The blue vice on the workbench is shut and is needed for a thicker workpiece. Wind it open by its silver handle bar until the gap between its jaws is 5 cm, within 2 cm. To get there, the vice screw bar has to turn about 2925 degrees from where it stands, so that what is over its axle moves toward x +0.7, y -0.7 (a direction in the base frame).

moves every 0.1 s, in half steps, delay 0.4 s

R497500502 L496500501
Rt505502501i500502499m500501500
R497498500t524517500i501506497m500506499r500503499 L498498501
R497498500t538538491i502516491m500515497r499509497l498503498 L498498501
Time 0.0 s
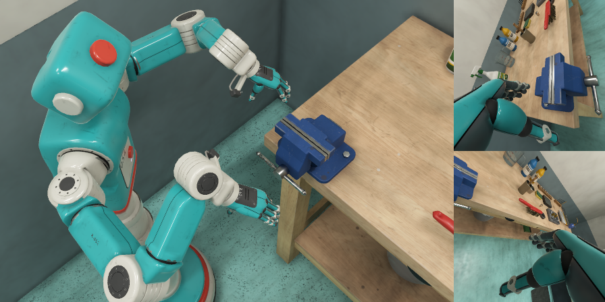C557 R499688340500600500600500495063t510492581i514569582m503570583r492570580l481569568e451683309 L510702414500600500400500505063t510508581i514431582m503430583r492430580l481431568e467689457

Rt533554478i503520486m500526489r498519490l496506496
Rt507558469i503518486m500523486r497520487l494511491
Rt490541476l494510490
Ri501503496m500504496l497504496
Rt491507497i500499501m500500501
Rt497498504i501494506m500483512r500492506l499500499
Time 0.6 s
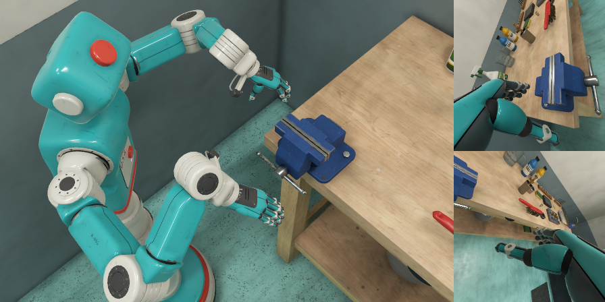C557 R499688340500600500600500495050t549526574i516584574m502587579r491580577l480571566e451683309 L510702414500600500400500505063t510508581i514431582m503430583r492430580l481431568e467689457

Rt494493509i501490509m501446511r502460513l501483509
Rt489489510i501484512m501431484r504436494l507455504
Rt484488508i501486509m501450460r504444467l511448482
Rt488492505i500490505r502472461l508467467
Rt494496501i500495502m500498483r501495476l505490475
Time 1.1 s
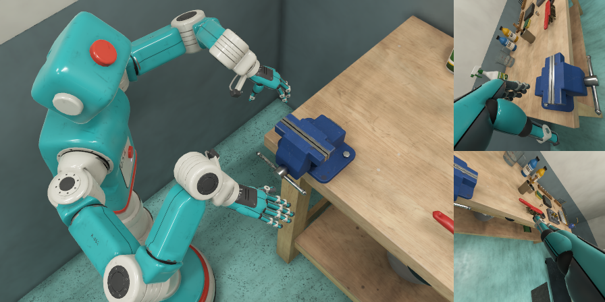C557 R499688340500600500600500495018t539566551i518592567m502595573r489592568l475578560e451683309 L510702414500600500400500505063t510508581i514431582m503430583r492430580l481431568e467689457

hold
Rt500499499i500499500l500500496
R498510507504496492500m500500499l500501497
R498526517510490480500t500499500l500501498
R499542528515486474500
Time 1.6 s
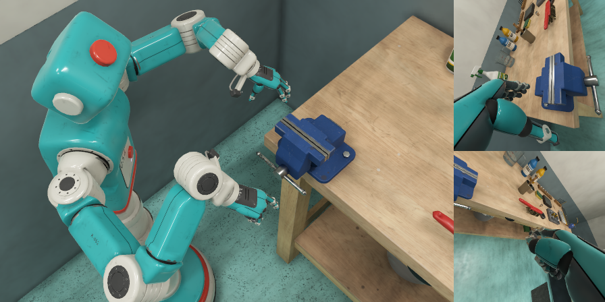C557 R499688340500600500600500495000t522553563i519573580m504527544r493524541l485524540e451683309 L510702414500600500400500505063t510508581i514431582m503430583r492430580l481431568e467689457

R500554537518486471500
R501562542518486471500
R502564543516486471500
R504564542516486471500
R506564541518484471500
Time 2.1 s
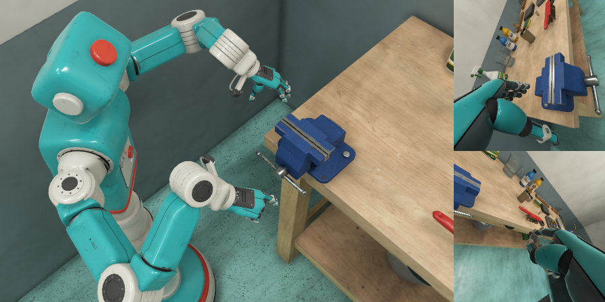C557 R500693343511599507599489501000t522552562i519572580m503527542r494525539l485525536e447688306 L510702414500600500400500505063t510508581i514431582m503430583r492430580l481431568e467689457

R507564542518484471500
R507564542516486471500
R506556538514486475500
R504544535512486479500e495566524
R503536528510490483500e484594539
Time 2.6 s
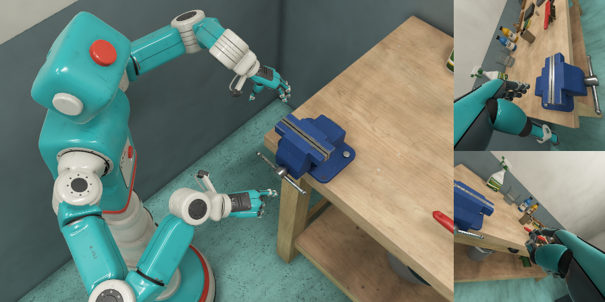C557 R502711355535590525592462509000t522552562i519572580m503527542r494525539l485525536e440699303 L510702414500600500400500505063t510508581i514431582m503430583r492430580l481431568e467689457

R506536521510494483500e474602552
R510548523513492480500e469596566
R514562532515488476500e474580569
R518566537517486472500e490556563
R522564539516486471500e510534550
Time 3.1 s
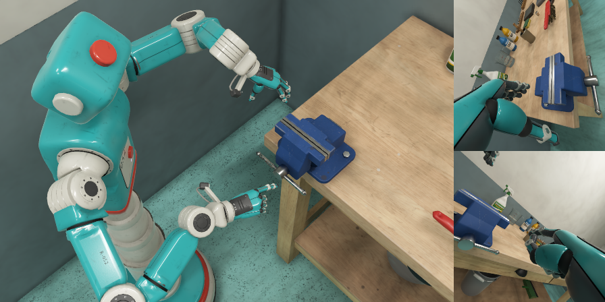C557 R505724365549577541580442514000t522552562i519572580m503527542r494525539l485525536e438716308 L511702414500600500400500505063t510508581i514431582m503430583r492430580l481431568e467689457

R520552530516486471500e525514534
R514536522517486472500e534500522
R507518510511492482500
R501506502504496492500
R497498500
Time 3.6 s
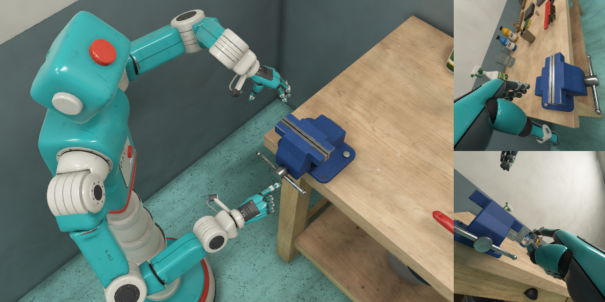C557 R510739374559558556563423513000t522552562i519572580m503527542r494525539l485525536e433735324 L510702415500600500400500505063t510508581i514431582m503430583r492430580l481431568e467689457

hold
R498498501
R515500514498502501500
R535504526
R542508526498504504500
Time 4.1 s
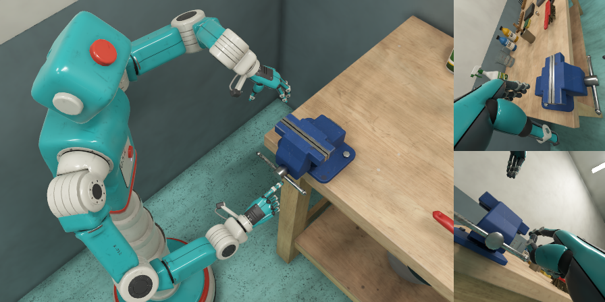C557 R513744377562545564551415510000t522552562i519572580m503527542r494525539l485525536e437735327 L510702415500600500400500505063t510508581i514431582m503430583r492430580l481431568e467689457

R536514518496504505500
R525524506495504506500
R514534495493504508500e524490512
R502546493491504512500e518490507
R492556499488500514500
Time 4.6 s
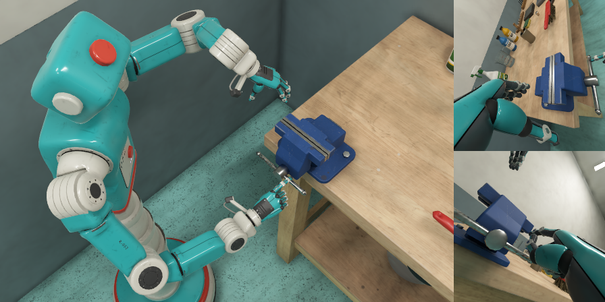C557 R519746381562547563553416510000t522552562i519572580m503527542r494525539l485525536e443734332 L511702415500600500400500505063t510508581i514431582m503430583r492430580l481431568e467689457

R477560512486494515500
R463562528488486517500i499492504
R451548544492480513500i501488506
R442526556495476506500
R440496563499474498500i506488506
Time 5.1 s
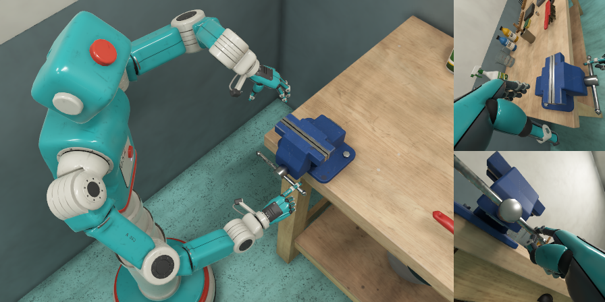C557 R523756381560556558560421515000t522552562i520580576m503527542r494525539l485525536e447733335 L510702415500600500400500505063t510508581i514431582m503430583r492430580l481431568e467689457

R442468563505476494500i509491504
R454444552510480487500i509494502
R469428538514486482500i509496501
R490420517516494481500i508502499
R509418498517502482500i507508498
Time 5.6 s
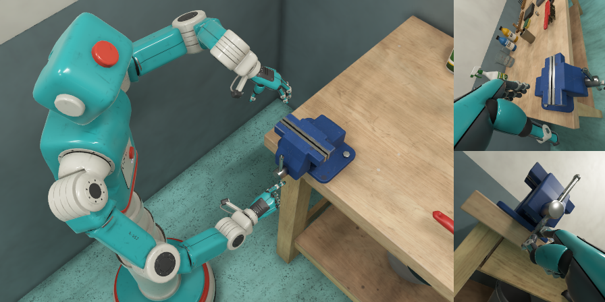C557 R512766391544564563563428529000t522552562i511573580m503527542r494525539l485525536e446734336 L511702414500600500400500505063t510508581i514431582m503430583r492430580l481431568e467689457

R528428477515512484500i506511497
R540442460513518488500i506515496
R548466447508522494500i503516496
R553492440503524500500i501517496
R547522440496524508500i497512497
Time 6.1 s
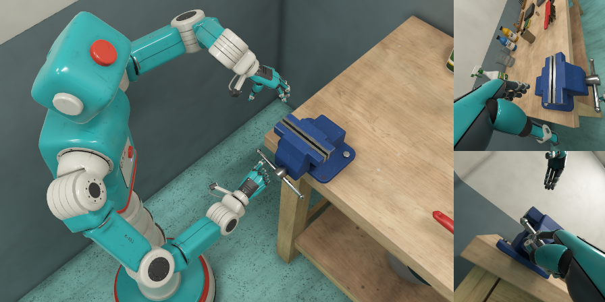C557 R507749398546550573550417524000t522551563i519556584m503527542r494525539l485525536e444734334 L510702415500600500400500505063t510508581i514431582m503430583r492430580l481431568e467689457

R539544446492520513500i494511497
R523564460488514517500i491507498
R506576478486506521500i489504500
R486576501486498521500i489499503
R470570520487490520500i490492506
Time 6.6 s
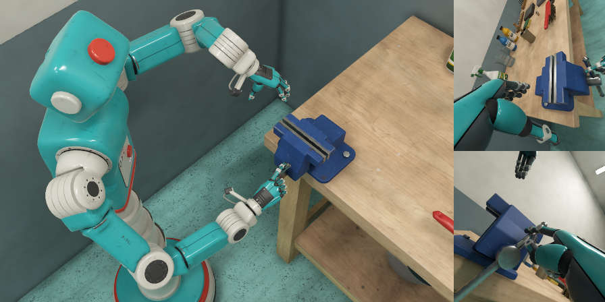C557 R518744385561545565550414512000t522552562i529571579m503527542r494525539l485525536e445733333 L510702415500600500400500505063t510508581i514431582m503430583r492430580l481431568e467689457

R456552541489482516500i493487509
R446532555493478510500i497487509
R442504563500476503500i502488508 L495498504
R444478565504476495500i507486508
R453450558509478488500i510489506
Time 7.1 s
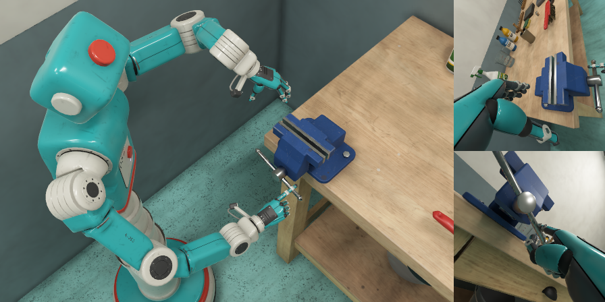C557 R518762381555561558563425520000t522552562i518590570m503527542r494525539l485525536e446733335 L511702414500600500400500505063t510508581i514431582m503430583r492430580l481431568e468689457

R465430546512484483500i511492503
R484420525514492482500i511496501
R502416503516500481500i510501500
R521424482515508484500i507508498
R538438464513516488500i508514497
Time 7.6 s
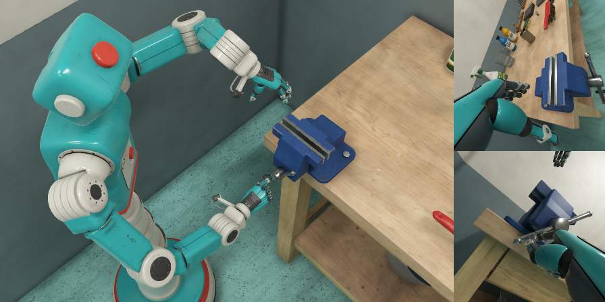C557 R507762394543560568559425530000t522552562i507568581m503527542r494525539l485525536e444735334 L511702414500600500400500505063t510508581i514431582m503430583r492430580l481431568e467689458

R549462448510522493500i507518497 L500500500
R553486440503524498500i505520496
R550516440496524505500i501513497
R541540444493522510500i497510497
R526560458489514516500i494509498
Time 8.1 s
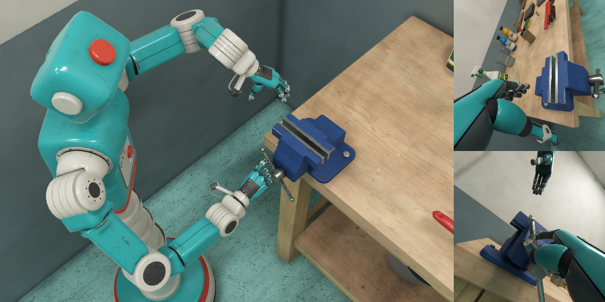C557 R509744394552545573548414518000t523550563i519553583m503527542r494525539l485525536e443734332 L510702415500600500400500505063t510508581i514431582m503430583r492430580l481431568e467689457

R511572474487508520500i491506499
R490576497486500521500i490501501
R473574518486492521500i489495505
R459558536488484517500i492492506
R448538551491478512500i495488509
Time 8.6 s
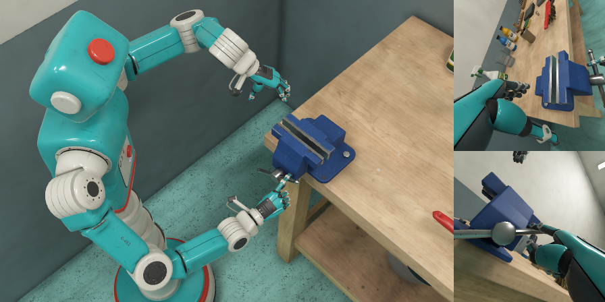C557 R520750380562550560554417513000t522552562i531578576m503527542r494525539l485525536e445733332 L510702415500600500400500505063t510508581i514431582m503430583r492430580l481431568e468689457

R442510563498476504500i499485510 L495498504
R442484566503474498500i506482511
R450456560506478491500i511488507
R461434552511482484500i512490505
R480422530514490482500i512494502
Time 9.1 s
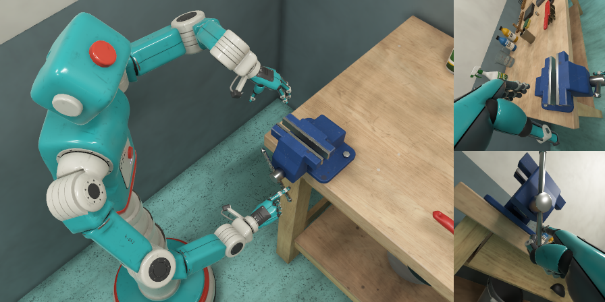C557 R513766384549564560564427525000t522552562i511588570m503527542r494525539l485525536e445734334 L511702414500600500400500505063t510508581i514431582m503430583r492430580l481431568e467689457

R497416510516498481500i511499500
R519422486515508484500i507504499
R535434466515514486500i506511498
R548456451510520490500i505514498 L500500500
R554480442505524496500i505516497
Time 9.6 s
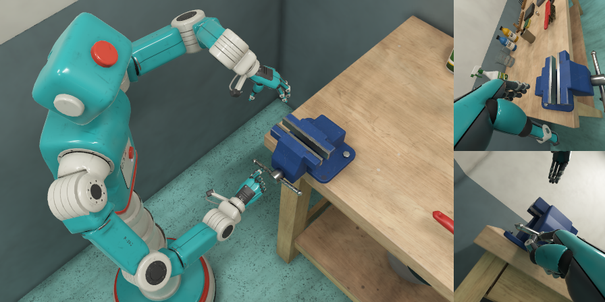C557 R504755396543555572554421528000t522552562i514560583m503527542r494525539l485525536e442735332 L510702415500600500400500505063t510508581i514431582m503430583r492430580l481431568e467689458

R550510440498524504500i501516497
R542536443493522510500i497514496
R529556456489516516500i493510497
R514570469487510520500i491506499
R496576491486502521500i490501501
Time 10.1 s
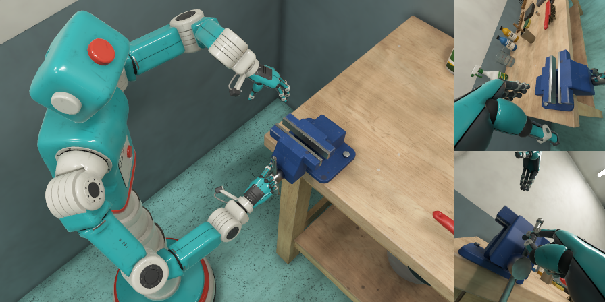C557 R513742387558543569548413513000t522551563i525560583m503527542r494525539l485525536e442734331 L510702415500600500400500505063t510508581i514431582m503430583r492430580l481431568e467689457

R478576511486494521500i489496504
R461562532489486518500i491491507
R450544547492480513500i494486509
R444516559496476505500i498484510 L496498501
R442490566500474500500i504483510 L495498504
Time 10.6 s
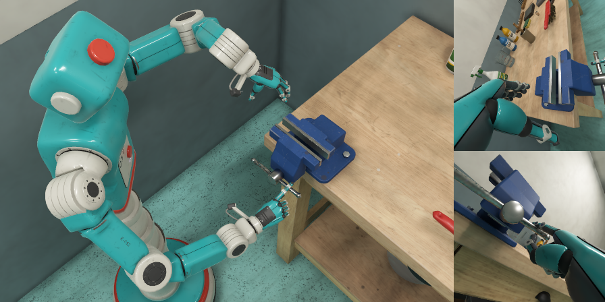C557 R518757378559556558560421516000t522552562i526586572m503527542r494525539l485525536e444733332 L510702415500600500400500505063t510508581i514431582m503430583r492430580l481431568e468689457

R448462561507476492500i509485508
R457440552512482486500i511490505
R475426534514490482500i512494502
R494416515516496481500i511500500
R516420491514504482500i508506499
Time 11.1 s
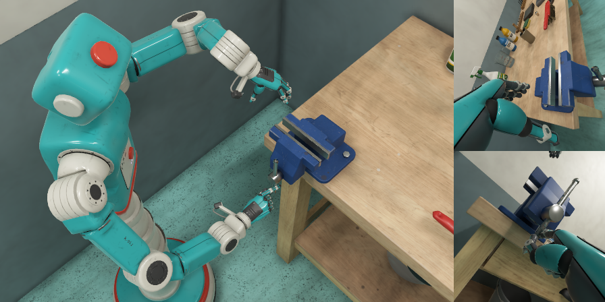C557 R507765388544563564562427529000t522552562i506577577m503527542r494525539l485525536e442735333 L511702414500600500400500505063t510508581i514431582m503430583r492430580l481431568e467689457

R531430472514512485500i506512498
R545452454510520490500i505515497 L500500500
R552476443506524495500i505515497
R553504440500524503500i502517496
R545526444496522508500i498513496 L499500498
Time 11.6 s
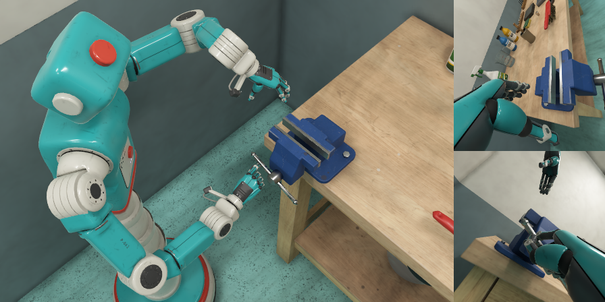C557 R504748394547549574550416523000t523551563i518554584m503527542r494525539l485525536e440735330 L510702415500600500400500505063t510508581i514431582m503430583r492430580l481431568e467689457

R529522458496516508500i494511497
Ri492507498
R501500494i494505498
Ri496503499
R494502499i497501500
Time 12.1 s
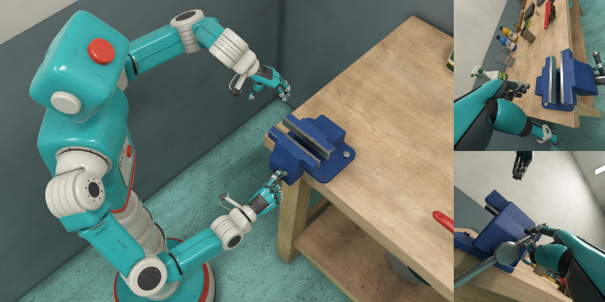C557 R516745381562545564551415512000t522552562i529571579m503527542r494525539l485525536e442734330 L510702415500600500400500505063t510508581i514431582m503430583r492430580l481431568e467689457

R498528491495504506500i498498501
R504556485489506516500i498497502
R494574492487500520500i496493505
R480578510486494518500i496488508 L500500497
R463566530486486515500i498486509
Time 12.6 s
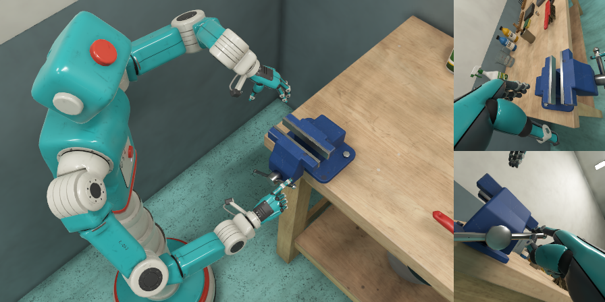C557 R517746379563547562553416511000t522552562i520580576m503527542r494525539l485525536e442734330 L510702415500600500400500505063t510508581i514431582m503430583r492430580l481431568e467689457

R449548548490480513500i500484509
R443520560495476506500i504484508
R441494564500474500500i507483507
R446466561505476494500i509488505
R457444552510480487500i510491503
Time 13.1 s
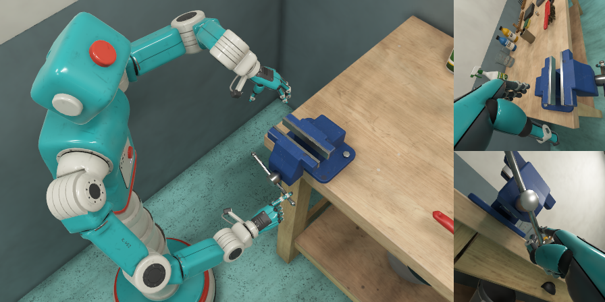C557 R514763379554561558563425520000t522552562i513586573m503527542r494525539l485525536e443734332 L511702414500600500400500505063t510508581i514431582m503430583r492430580l481431568e467690457

R474428535514486482500i509494502
R492418516516494481500i508499500
R512420493517504482500i506505499
R529428476515512484500i506511499
R544448459512518489500i506515499
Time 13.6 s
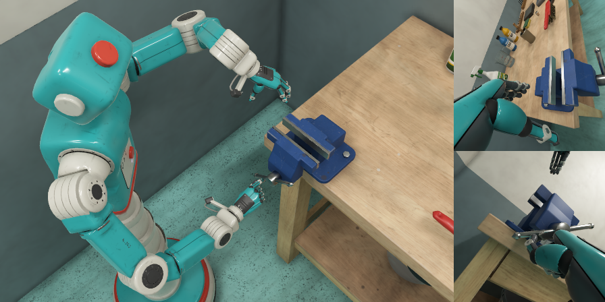C557 R502760393542559569558424530000t522552562i512561583m503527542r494525539l485525536e440735331 L511702414500600500400500505063t510508581i514431582m503430583r492430580l481431568e467689457

R553470448506524495500i506517498
R557500442501526502500i504518497
R552526443496524508500i500517496
R538550451491518514500i495514497
R522566463487512520500i491510497 L496498498
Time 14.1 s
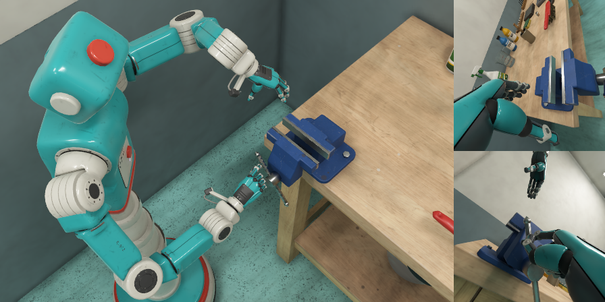C557 R505742389553543573547413517000t524549564i521552584m503527542r494525539l485525536e439734328 L510702414500600500400500505063t510508581i514431582m503430583r492430580l481431568e467689457

R502576483486506521500i489506499
R485578504486498521500i489501501
R466568525486488518500i490497504
R454552542488482514500i492487509
R446528555494478509500i496483511
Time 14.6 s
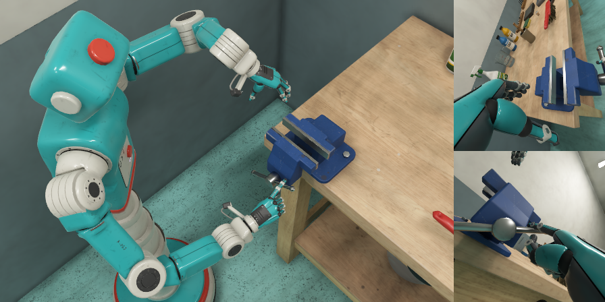C557 R516751377561551560556418513000t522552562i532580575m503527542r494525539l485525536e441733329 L511702415500600500400500505063t510508581i514431582m503430583r492430580l481431568e468690457

R442502566498474501500i500484511 L495498504
R445474566504476495500i506485509
R453450560509478488500i509487507
R470430543512486483500i512492504
R485420524514492482500i512497502
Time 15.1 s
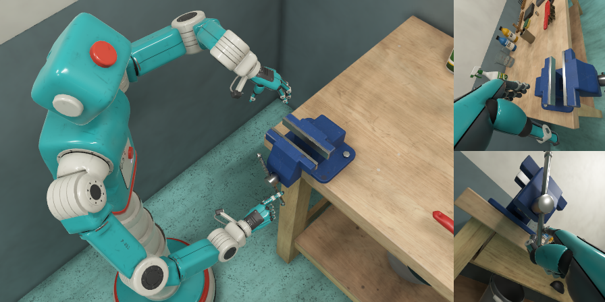C557 R509766382548563561564428525000t522552562i508586571m503527542r494525539l485525536e441735331 L511702414500600500400500505063t510508581i514431582m503430583r492430580l481431568e467690457

R507418500516502481500i510502500
R526424478515510484500i506507498
R540444460510516487500i506511498 L500500500
R550464447507522492500i505517497
R553492440503524500500i503518497
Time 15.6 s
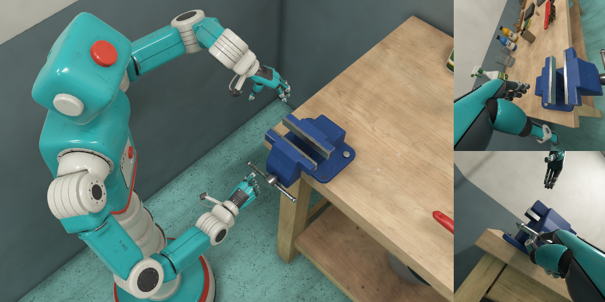C557 R500753394544553572553420527000t522552562i514558584m503527542r494525539l485525536e438735329 L510702415500600500400500505063t510508581i514431582m503430583r492430580l481431568e467689458

R550518440499524506500i500516496
R539544448493520510500i496513496
R526564461488514517500i493508497
R507574480486506521500i491504499
R490578497486500521500i489498503
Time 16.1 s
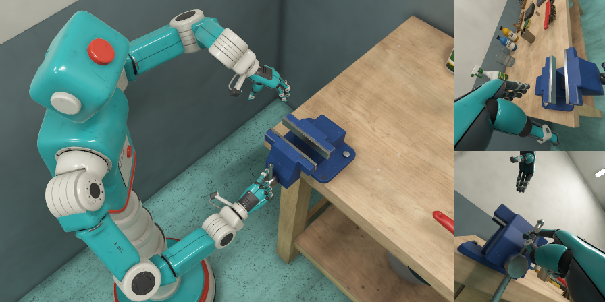C557 R510742383559543568549414513000t522551563i526563582m503527542r494525539l485525536e439734327 L510702415500600500400500505063t510508581i514431582m503430583r492430580l481431568e467689457

R472570519487490520500i490494505
R456558538489484516500i493489508
R448534554493478510500i497484510 L496498501
R441508564496474505500i500483510
R444480565502476496500i506485509
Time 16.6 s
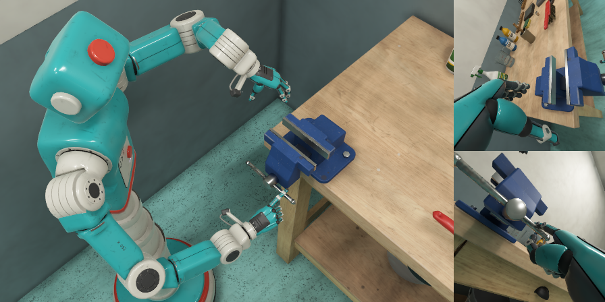C557 R515758375558557558560422516000t522552562i524587571m503527542r494525539l485525536e441734329 L511702415500600500400500505063t510508581i514431582m503430583r492430580l481431568e468690457

R451456562507478490500i510488506
R465434546511484484500i511492504
R482420529516490481500i511495502
R504418505516500481500i509500500
R522424483515508484500i507505499
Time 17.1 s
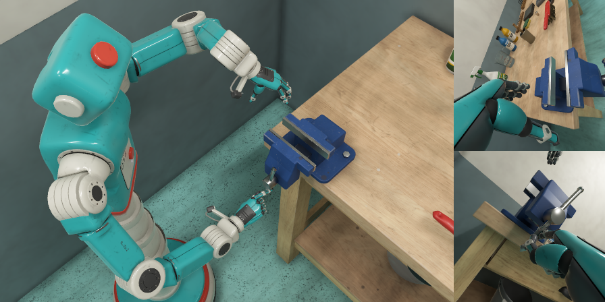C557 R503764386544562565562427529000t522552562i507574578m503527542r494525539l485525536e438735329 L511702414500600500400500505063t510508581i514431582m503430583r492430580l481431568e467690457

R538440464513516488500i506510499 L500500500
R547458450510520490500i506513498
R553486440503524498500i505515497
R553512438499524506500i503515496
R542540446494520512500i499515496
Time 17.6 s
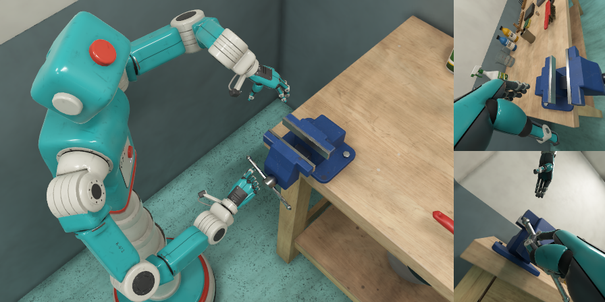C557 R501746391549547573549416522000t523551563i517553584m503527542r494525539l485525536e437735327 L510702415500600500400500505063t510508581i514431582m503430583r492430580l481431568e467689457

R529560456489516516500i495512497
R511572474486508518500i492507499
R492578493486502521500i489503501
R475572516486492521500i489498503
R459562536488484517500i491493506
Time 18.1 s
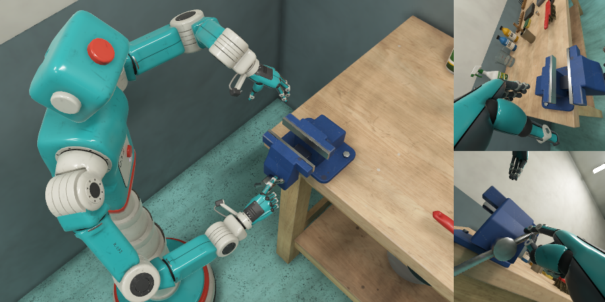C557 R513746377562546564552415511000t522551563i531571579m503527542r494525539l485525536e439734327 L510702415500600500400500505063t510508581i514431582m503430583r492430580l481431568e467690457

R450540550491480512500i494489508
R444516562496476505500i498485510 L495498504
R444486565500474497500i505481511
R447460562506476491500i511487508
R461436552511482484500i511491505
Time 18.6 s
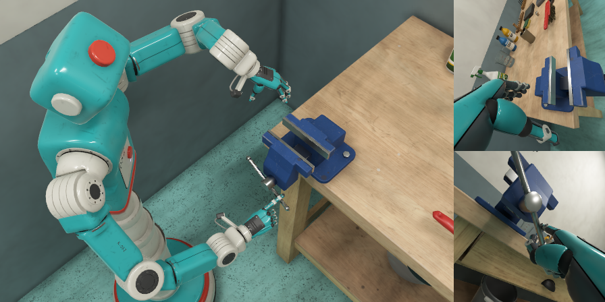C557 R510764377552562559563426521000t522552562i516591569m503527542r494525539l485525536e439734328 L511702414500600500400500505063t510508581i514431582m503430583r492430580l481431568e468690457

R476422535514490482500i511494503
R498418511516498481500i510498501
R519420488516506481500i507503500
R535436466512514486500i506508499
R546454451510520490500i506512498
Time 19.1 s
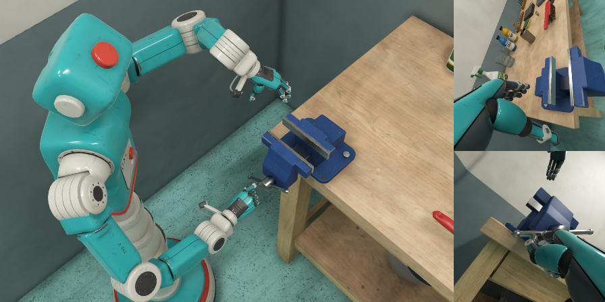C557 R499759390542558570557423529000t522552562i509566581m503527542r494525539l485525536e437735328 L511702414500600500400500505063t510508581i514431582m503430583r492430580l481431568e467690458

R552480443505522496500i505514497
R552506439501524504500i503514497
R544534445496522511500i500514497 L499500498
R532556453489518516500i495511498
R516570471486510518500i492508498
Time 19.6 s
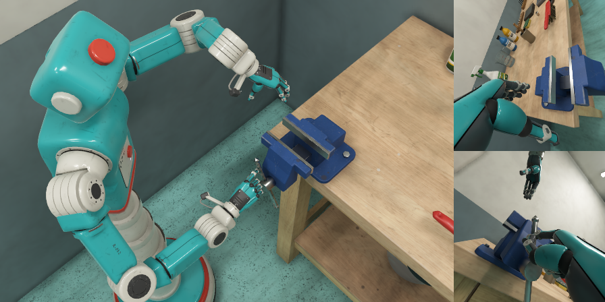C557 R504742386555543572547413516000t523550564i521556584m503527542r494525539l485525536e436734326 L510702415500600500400500505063t510508581i514431582m503430583r492430580l481431568e467689457

R499576488486502521500i490504500
R490564500488498517500i490499502
R486544508491496512500i491495505
R490524510i491488508
R494508505498500504500i493487507 L496498501
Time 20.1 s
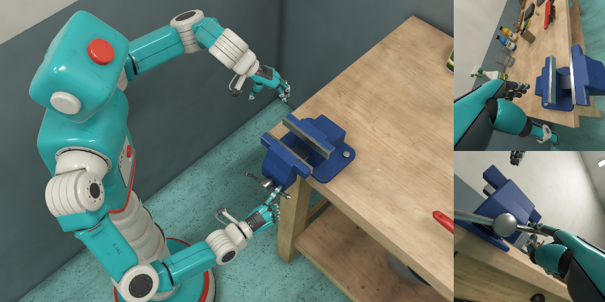C557 R513752373561552559557419513000t522552562i530580575m503527542r494525539l485525536e438734326 L510702415500600500400500505063t510508581i514431582m503430583r492430580l481431568e468690457

Ri496490505
Ri497492503
Ri500493502
R497498502i501493502
R493498498i502494502
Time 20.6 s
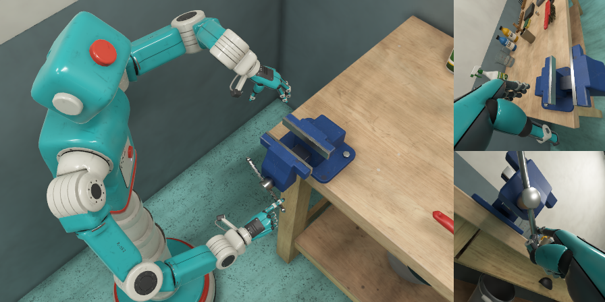C557 R511762374555561557563425519000t522552562i517579577m503527542r494525539l485525536e438734328 L511702415500600500400500505063t510508581i514431582m503430583r492430580l481431568e467690457

R485496486i502494502
R471492472500500497500i502494502
R457492460
R450494453i502498501
R448496451i501502500
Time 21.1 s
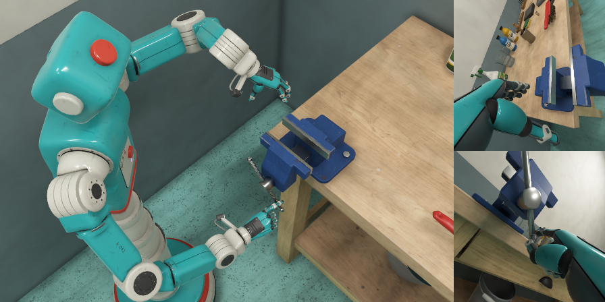C557 R511762374555561557564425519000t522552562i516573579m503527542r494525539l485525536e438734327 L511702415500600500400500505063t510508581i514431582m503430583r492430580l481431568e467690457

R453496458i501504499
R462498469i501504499
R474498479
hold
R494500499
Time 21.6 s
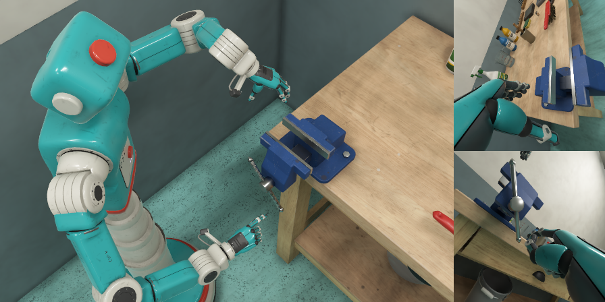C557 R501761363556561557563425519000t522552562i518569581m503527542r494525539l485525536e428732318 L510702414500600500400500505063t510508581i514431582m503430583r492430580l481431568e467690457

hold
hold
hold
hold
R497496502
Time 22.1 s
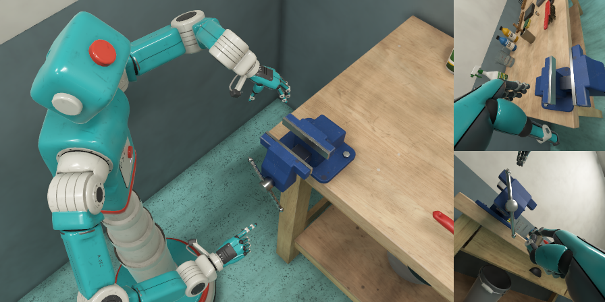C557 R495761358556561557563425519000t522552562i519573580m503527542r494525539l485525536e424729314 L510702414500600500400500505063t510508581i514431582m503430583r492430580l481431568e467690457

hold
hold
hold
hold
hold
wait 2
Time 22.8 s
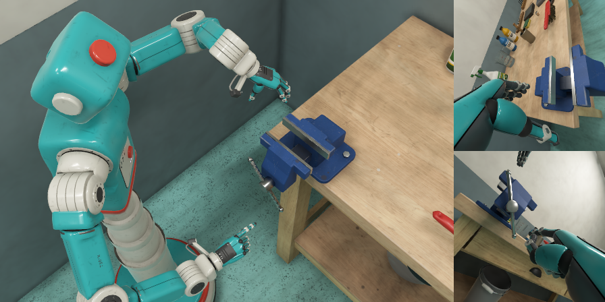C557 R495761359556561557563425519000t522552562i519573580m503527542r494525539l485525536e424729314 L510702414500600500400500505063t510508581i514431582m503430583r492430580l481431568e467690457

hold
hold
hold
hold
hold
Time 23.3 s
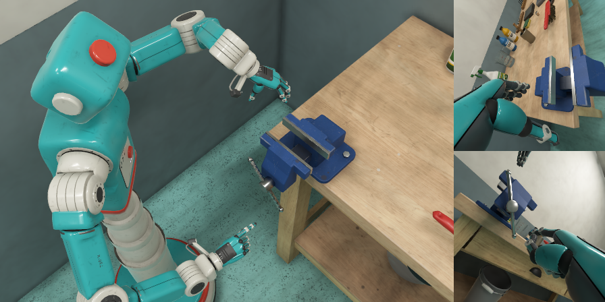C557 R495761358556561557563425519000t522552562i519573580m503527542r494525539l485525536e424729314 L510702414500600500400500505063t510508581i514431582m503430583r492430580l481431568e467690457

done
